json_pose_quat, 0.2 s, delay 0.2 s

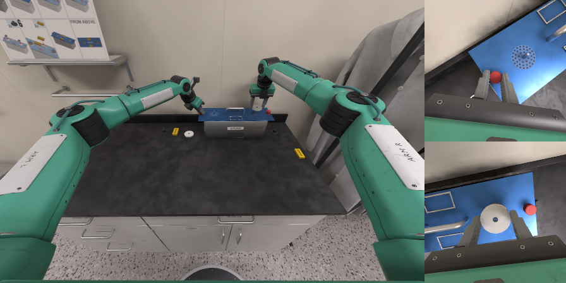R 853 -246 167, 18 -1 -98, 0 -100 1, 54. L 844 65 138, 41 -36 -84, -68 -74 -1, 21. Base. Head 0 41. Camera 141 0 537, 75 0 -66, 0 -100 0
{"right": {"position": [0.853, -0.246, 0.167], "rotation": [0.003, 0.996, 0.000, 0.093], "gripper": 0.054}, "left": {"position": [0.844, 0.065, 0.138], "rotation": [0.096, 0.893, -0.350, 0.264], "gripper": 0.021}, "base": [0.000, 0.000, 0.000], "head": [0.002, 0.720]}

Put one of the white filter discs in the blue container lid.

{"right": {"position": [0.853, -0.246, 0.166], "gripper": 0.051}, "left": {"position": [0.844, 0.066, 0.125], "rotation": [0.096, 0.894, -0.350, 0.263], "gripper": 0.012}}
